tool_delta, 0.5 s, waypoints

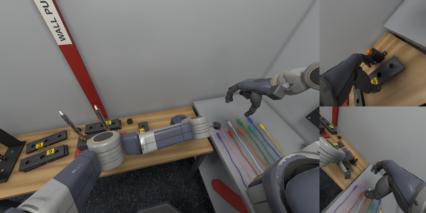R 284 364 332, 0 100 0, -46 0 89, 64, tips 15 8 124, 24 86 125, 6 86 126, -10 40 66, -21 39 59. L 98 592 371, -16 99 0, 14 2 -99, 66, tips 15 -6 124, 24 -87 125, 6 -87 125, -10 -41 66, -21 -39 60. Base. Head -12 48. Camera 1417, 0 74 67, 100 0 0

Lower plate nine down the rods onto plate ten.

R502500501500500500501t500500500i500500500m500500500r500500499l500500500 L502499536500500500501t500501500i500500500m500500500r500500500l500500499 B500500500
